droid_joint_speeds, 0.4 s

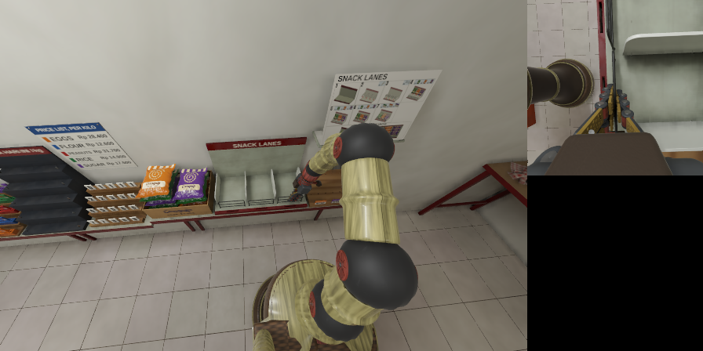R joints 11 13 48 90 27 35 -125, 529 -26 915, 0 26 -97, 100 0 0, 3. Torso joints 306. Base. Head -6 53. Camera 51 183 1790, 60 -6 -80, -10 -100 0

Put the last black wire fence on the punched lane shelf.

[0.00, 0.00, 0.00, 0.00, 0.00, 0.00, 0.00, 0.78, 0.000, 0.000, 0.000, 0.000, 0.00, 0.00]
